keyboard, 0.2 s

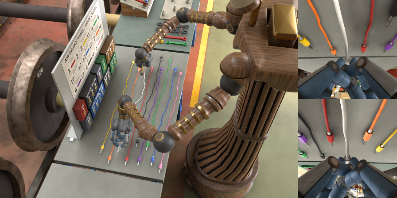R -93 1637 1720, 7 83 56, -63 -40 67, 0, tips 0 28 135, -29 3 102, 5 16 173, -15 -4 173. L -244 1636 1001, -17 83 -54, 84 40 36, 0, tips 0 -27 135, -29 -3 102, 4 -16 174, -15 4 174. Base. Camera 1705, -3 77 64, 100 4 0

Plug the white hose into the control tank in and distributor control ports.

R> d9 r40 s24 k1 q5 L> d12 r41 i1 e5
